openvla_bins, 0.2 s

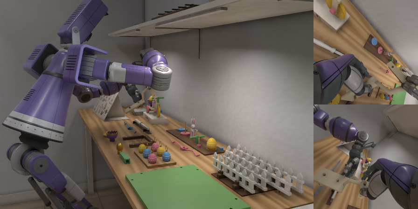R -45 -106 1732, 17 93 32, -17 -29 94, 21, tips 15 29 124, 25 64 125, 5 65 125, -10 43 56. L -99 -24 1789, 17 32 -93, -49 -79 -37, 25, tips 15 -27 124, 21 -67 126, 4 -67 125, -12 -68 122. Base. Camera 476, 0 -99 -17

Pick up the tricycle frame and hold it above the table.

128 128 128 128 128 128 16 129 128 128 128 127 128 128 128 128 128 128 128 129 131 121 128 128 128 69 128 128 128 128 128 128 128 128 128 128 128 128 128 128 128
